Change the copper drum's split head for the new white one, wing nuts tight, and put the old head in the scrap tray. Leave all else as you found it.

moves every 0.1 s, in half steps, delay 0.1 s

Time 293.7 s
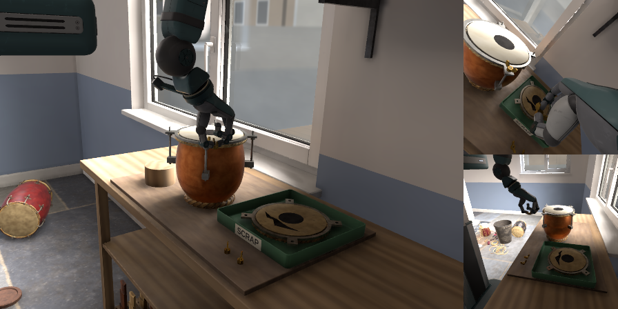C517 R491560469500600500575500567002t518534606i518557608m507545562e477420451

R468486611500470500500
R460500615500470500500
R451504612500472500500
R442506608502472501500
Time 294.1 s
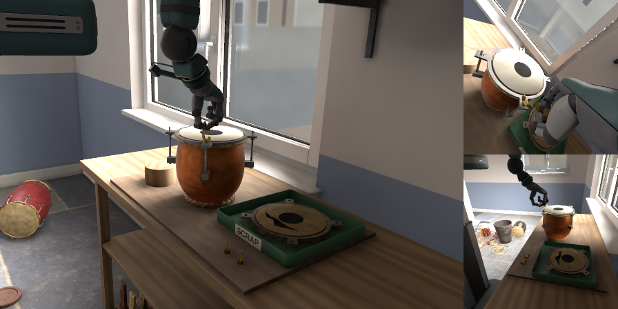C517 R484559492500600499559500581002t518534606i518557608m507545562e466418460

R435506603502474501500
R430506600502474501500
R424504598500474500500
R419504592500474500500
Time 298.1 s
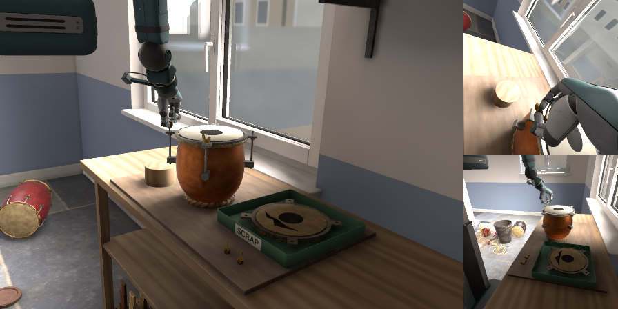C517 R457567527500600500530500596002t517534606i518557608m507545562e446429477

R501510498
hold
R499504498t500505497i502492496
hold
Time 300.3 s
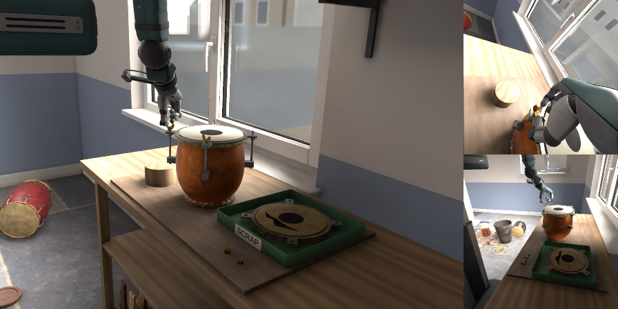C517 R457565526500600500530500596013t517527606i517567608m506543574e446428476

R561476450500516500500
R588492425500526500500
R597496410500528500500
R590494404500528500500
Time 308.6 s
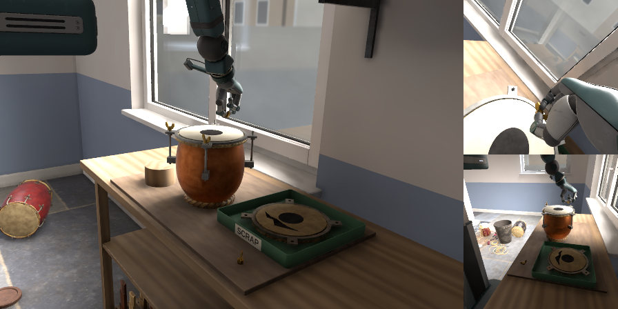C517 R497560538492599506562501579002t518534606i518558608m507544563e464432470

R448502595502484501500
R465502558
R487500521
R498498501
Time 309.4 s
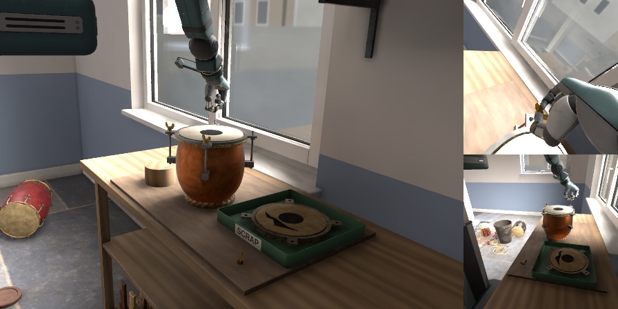C517 R488561554491599506555500584002t518534606i518558608m507544563e457439476

R502526501
R502528501
R501520502
R500516500
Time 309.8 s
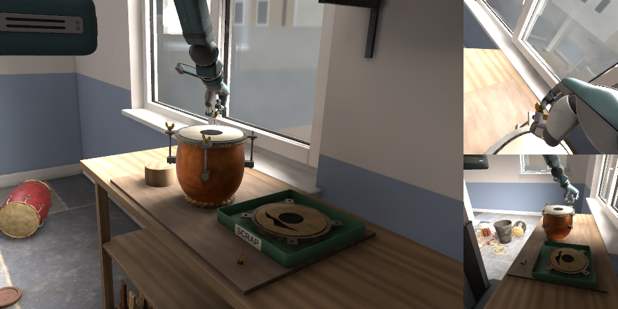C517 R488566555491599506555500584002t518534606i518558608m507544563e458443477

R501512498
R500506500
hold
hold
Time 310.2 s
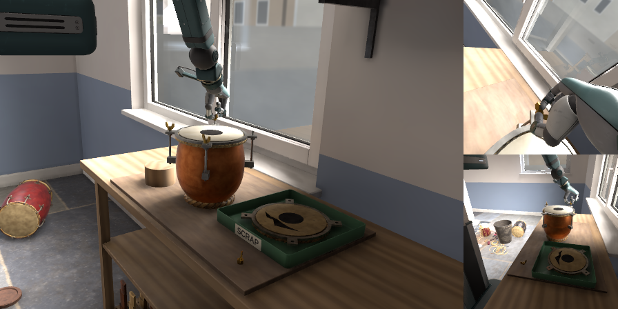C517 R488567555491599506555500584002t518534606i518558608m507544563e458444478

hold
R502502501
R504502501
R501502502
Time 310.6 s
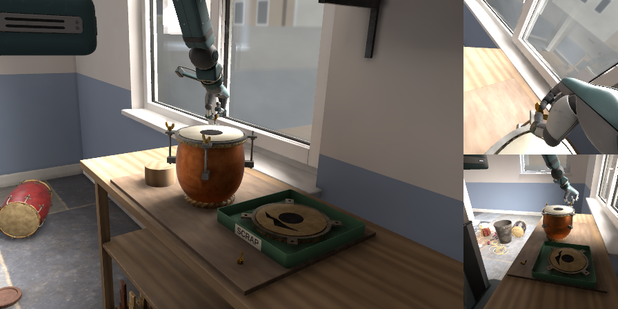C517 R488567555491599506555500584002t518534606i518558608m507544563e458444478

R498502501
R496502501500498500500
R496502499
R497502497
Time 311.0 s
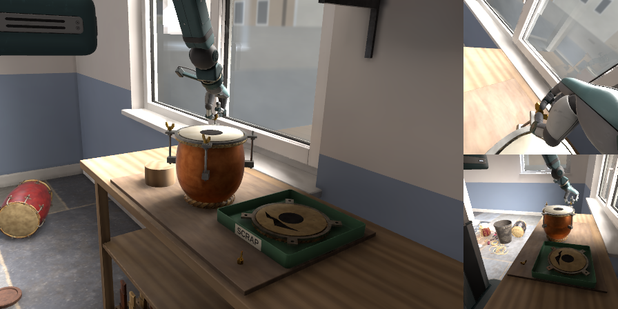C517 R488567555491599506554500584002t518534606i518558608m507544563e458444478

R499502496500500500500
R502502494
R504502495
hold
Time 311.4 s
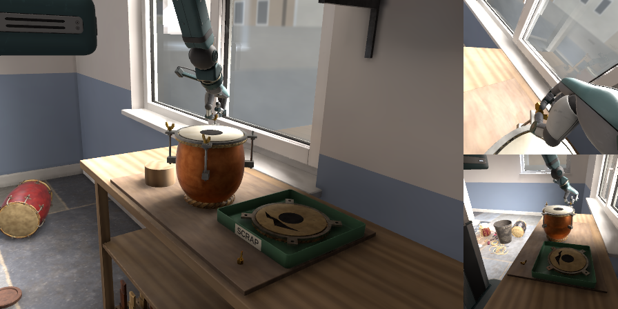C517 R488567554491599506554500584002t518534606i518558608m507544563e458444478

R504502499
R503502503
hold
R498502501
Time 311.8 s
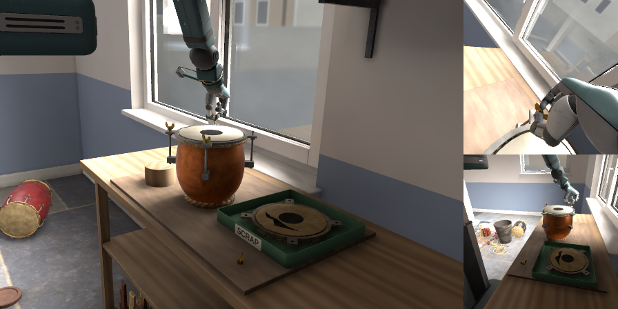C517 R489567555491599506555500584002t518534606i518558608m507544563e458444478

hold
hold
R498500499
hold
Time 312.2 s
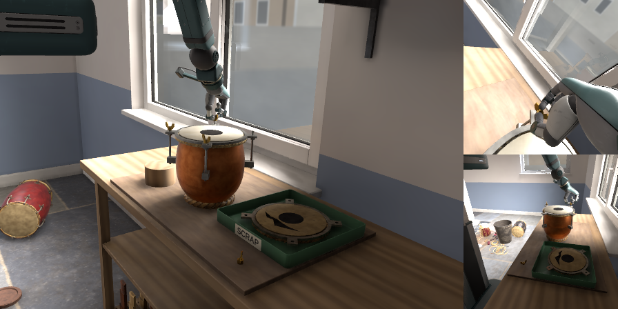C517 R489567555491599506554500584002t517534606i518558608m507544563e458445478

hold
R500506500
R500510500
hold
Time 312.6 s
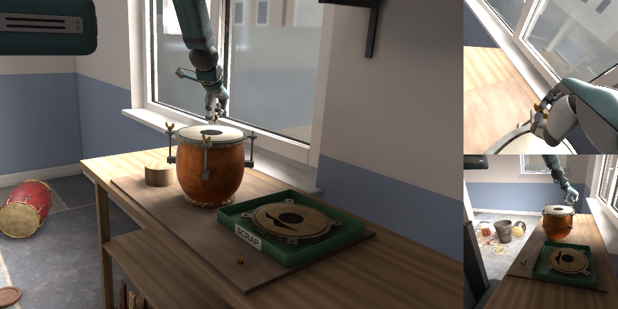C517 R488568555491599506554500584002t517534606i518558608m507544563e458445478

hold
R500504500
hold
Rt501504498i501495498
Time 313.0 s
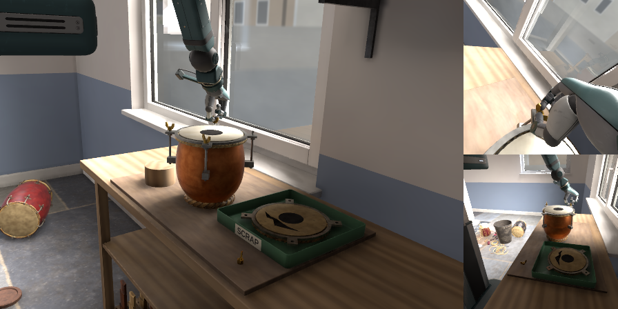C517 R488568555491599506554500584002t517534606i518558608m507544563e458446478

Rt500501499i500498499
Rt500499500i500501500
Rt500496500i500503500
Rt500494500i499506500
Rt500492502i499509500m500499505
R501498498t500496501i499507500m500499507
Rt500499500i500503500m500499507
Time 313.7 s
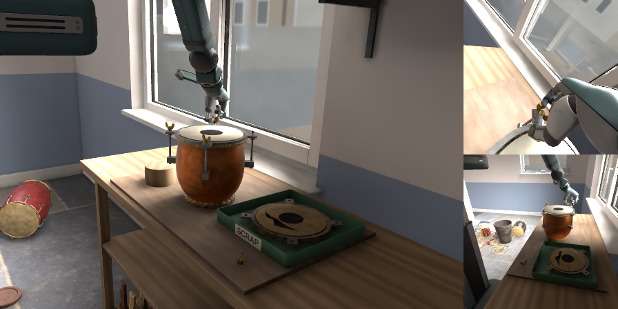C517 R488569555491599506554500584011t517528606i518563608m507544564e458446478

Rm500500506
hold
Rm499500503
hold
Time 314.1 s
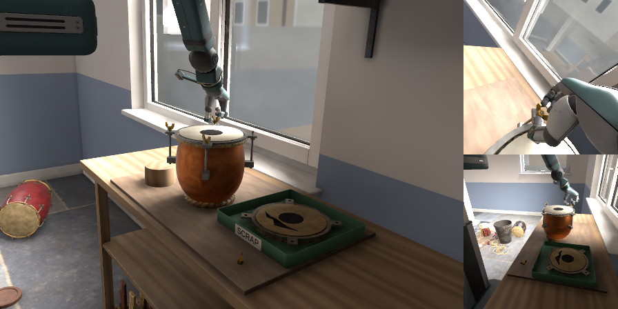C517 R488569555491599506554500584013t517527606i518566608m506543574e458446478

R500498500
R500492500
R500482500
R500466500
R505456491500502500500
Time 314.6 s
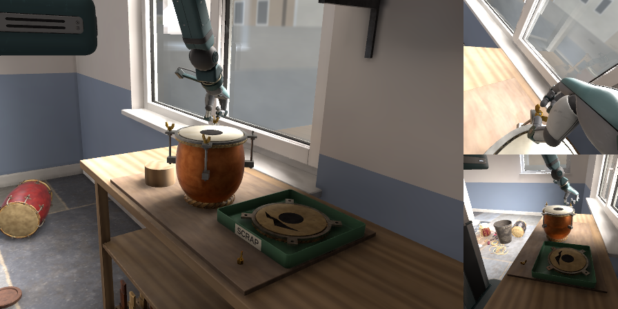C517 R488566555491599506554500584013t517527606i518566608m506543574e458443477

R531466455500508500500
R558484415499512498500
R569494391499516498500
R565496384498516499500
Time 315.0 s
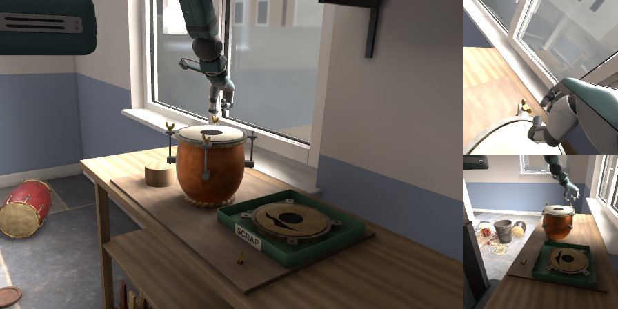C517 R494560546492600506558499581013t517527606i518567608m506543574e461436473

R560498380496518499500
R555498377497518497500
R549496375497518497500
R543496373497518497500
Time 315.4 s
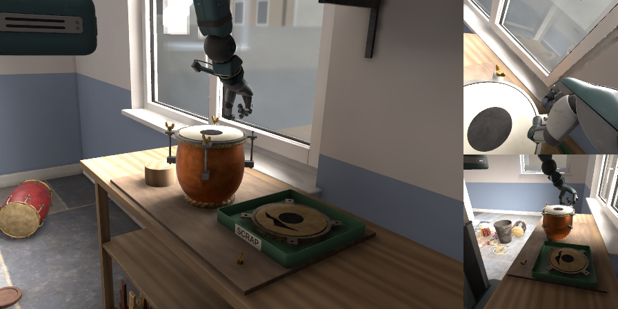C517 R508560518495600506570499572013t517527606i518566608m506543574e471426462

R536496371496518499500
R530496369496518499500
R522496367496520499500
R514498366496520499500
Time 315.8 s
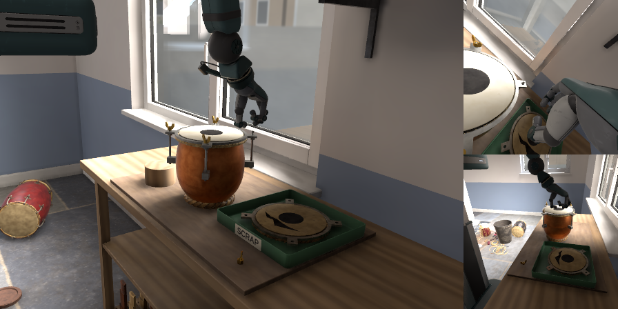C517 R513559495497600505578500563013t517527606i518567608m506543574e477422454

R505496368497520497500
R498498365496520499500
R489498367496520499500
R479506370496522499500
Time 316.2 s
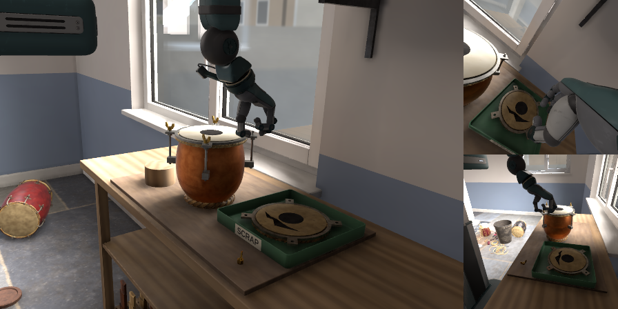C517 R514558464499600503587500549013t517527606i518567608m506543574e485417439

R475532384496520499500
R477564405496516499500
R485592439496510499500
R493610469
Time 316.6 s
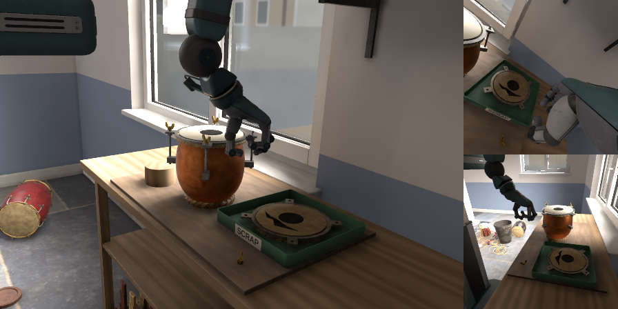C517 R509567442500600501593500537013t517527606i518566608m506543574e495430432

R498618487498502499500
R499616496
R501616498
R500608500500500500500
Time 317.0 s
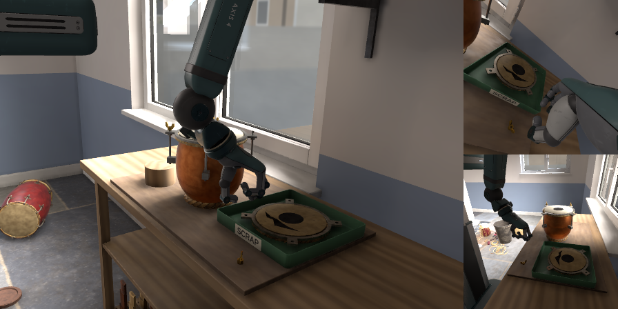C517 R508591440500600500593500536013t517527606i518567608m506543574e502456433

R498568499
R498524499
hold
hold
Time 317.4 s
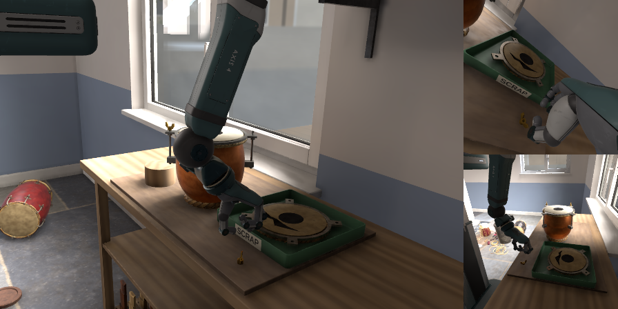C517 R508603440500600500593500536013t517527606i518567608m506543574e502465433

hold
hold
R502536499511516504500
R502572499521530506500
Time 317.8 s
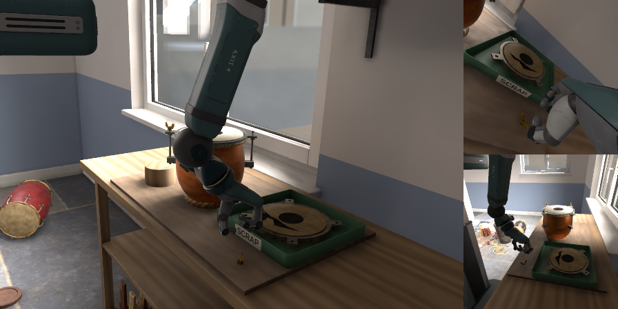C517 R508603440500600500593500536013t517527606i518567608m506543574e502465433

R501580498519528506500
R501564498511516504500
R499542498
R499522498
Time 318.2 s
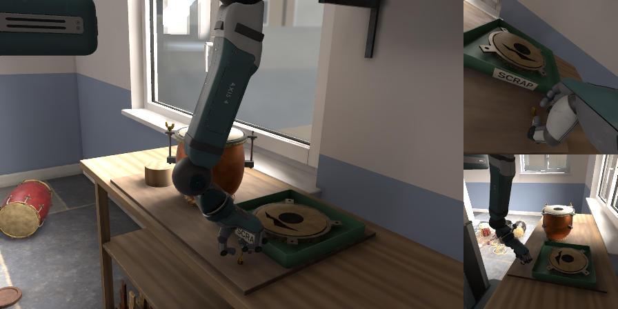C517 R508618440497599512598500519013t517527606i518567608m506543574e501480432

R501510498
R501506498500500500500
hold
R500500500
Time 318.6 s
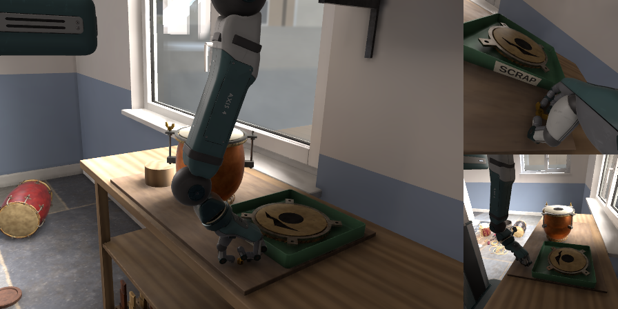C517 R508621440497599512598500519013t517527606i518567608m506543574e501483431

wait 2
Rt500505500i500495500
hold
Ri500495500
Ri501494500
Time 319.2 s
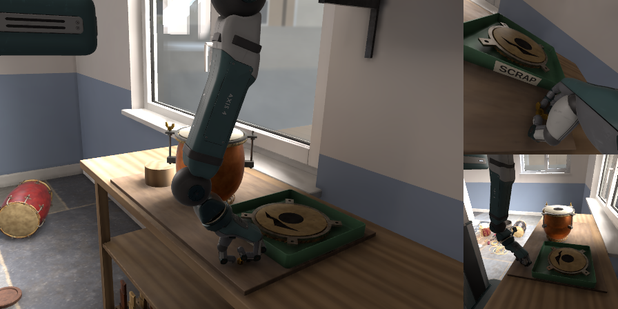C517 R508621440497599512598500519007t517531606i518563608m506543574e501483431

Ri501494500
Rt500498500i501494499
Rt500496500i500494499
Rt501501499i500498499
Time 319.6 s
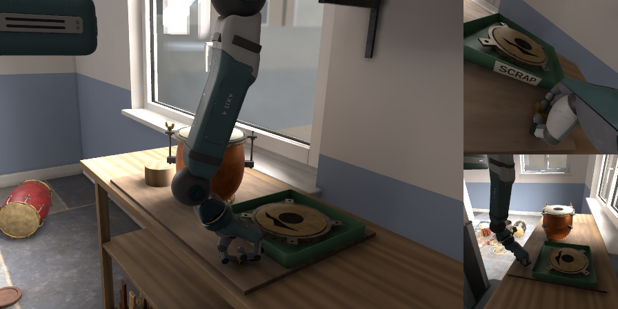C517 R508621440497599512598500519004t517531606i519557608m506543574e501483431

Rt501505498i500498498m500501498
Rt501508497i501497497m501500497
hold
Rt500505498i501494497m500500497
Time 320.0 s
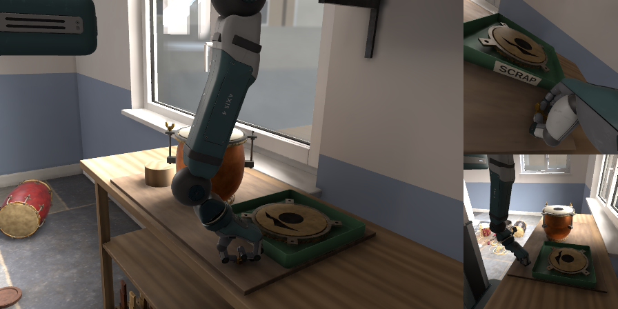C517 R508621440497599512598500519002t518533606i519557608m506543572e501483431

Ri501493497m500500497
Rm500500497
Rm500500497
hold
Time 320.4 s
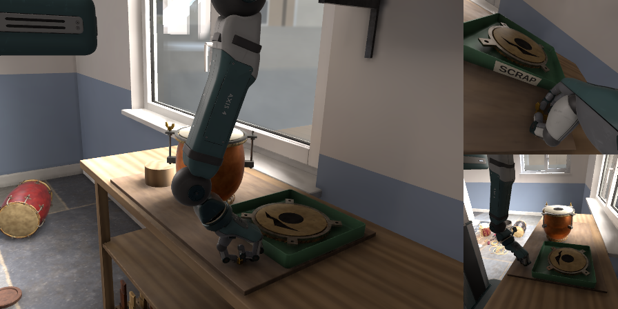C517 R508621440497599512598500519002t518534606i518557608m506543569e501483431

R500498500m500500497
R500494500
R500488500m500500497
R500482500
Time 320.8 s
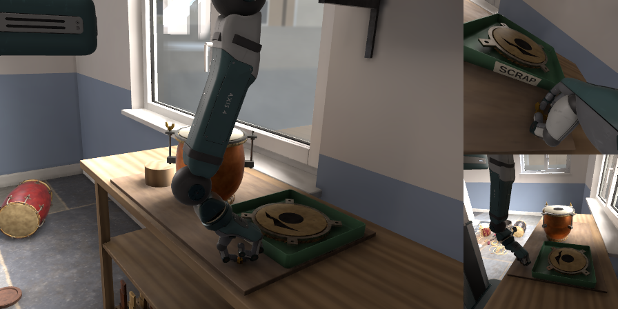C517 R508621440497599512598500519002t518534606i518557609m506543565e501483431

R500456500
R500412500m500501499
R500382500
R500372500
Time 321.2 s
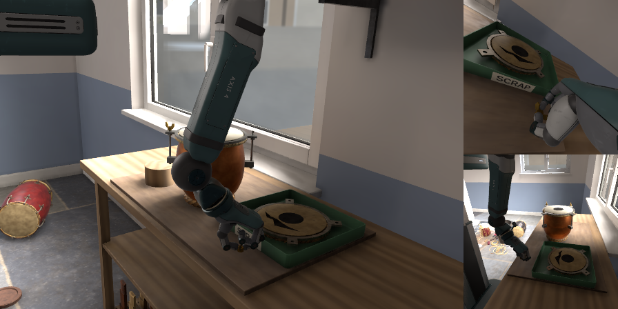C517 R508607440498599512598500519002t518534606i518557609m506544563e503466432

R500372500
R500370500
R501372504
R506376514500498500500
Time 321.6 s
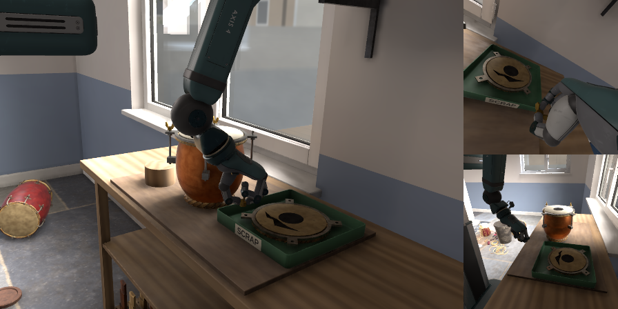C517 R508580440498599512598500519002t518534606i518557609m506544563e499439431

R516392536500492500500
R528416565500486500500
R535448590500482500500
R537478605500480500500
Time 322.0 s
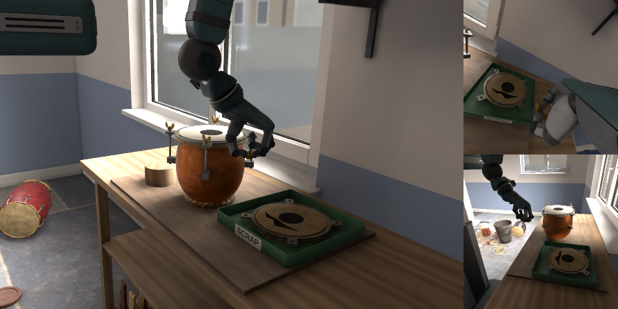C517 R511561447497599512597500524002t518534606i518557609m506544563e491421432

R532496612500478500500
R525504615500478500500
R519504617500480500500
R512504617500480500500
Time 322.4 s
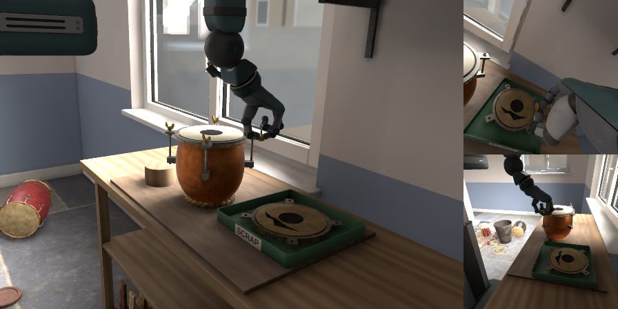C517 R519559472495599511591500540002t518534606i518557609m506544563e484420444

R506504617500480500500
R500504617502480501500
R493504617502482501500
R489504618502482499500
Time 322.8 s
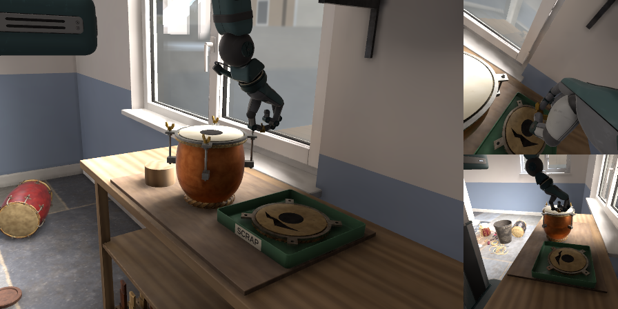C517 R521559493493599510586501552002t518534606i518557609m506544563e480424452

R484504614502482499500
R477502614500482500500
R479502590500486500500t499504498m500501500
R488502545
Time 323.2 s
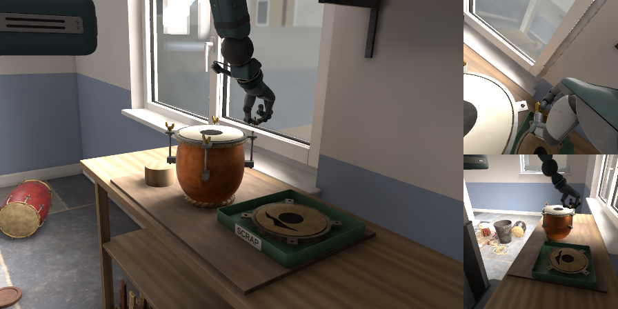C517 R518560517492599509578501563002t518534606i518557609m506544563e475430461

hold
R498498499
hold
hold
